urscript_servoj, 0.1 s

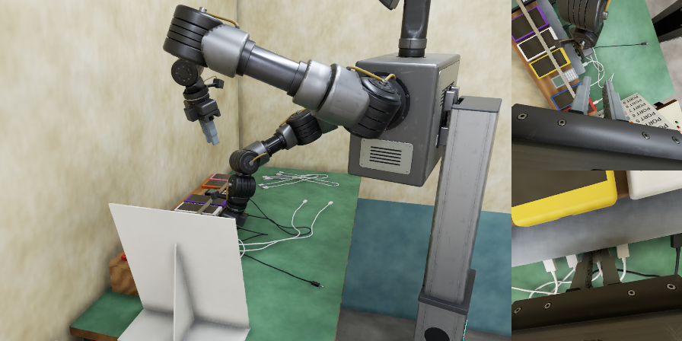R joints 65 -14 -104 43 -54 -22 129, 569 75 41, 27 8 -96, 26 -96 -1, 15. L joints 116 31 -110 96 -69 35 44, 526 185 423, -13 -29 -95, -91 41 0, 20. Torso joints 922. Base. Camera -182 1120 732, 49 -81 -33, -86 -52 0
servoj([1.1339, -0.2464, -1.8112, 0.7539, -0.9453, -0.3808, 2.2525]) # right
rq_move(221) # right
servoj([2.0278, 0.5483, -1.9122, 1.6733, -1.2004, 0.6148, 0.7764]) # left
rq_move(209) # left
set_torso([0.922])
set_base([0.000, 0.000, 0.0000])

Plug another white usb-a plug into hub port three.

servoj([1.1306, -0.2314, -1.8119, 0.7889, -0.9321, -0.4081, 2.2659]) # right
rq_move(255) # right
servoj([2.0267, 0.5459, -1.9143, 1.6669, -1.2005, 0.6168, 0.7721]) # left
set_base([0.000, 0.000, 0.0003])
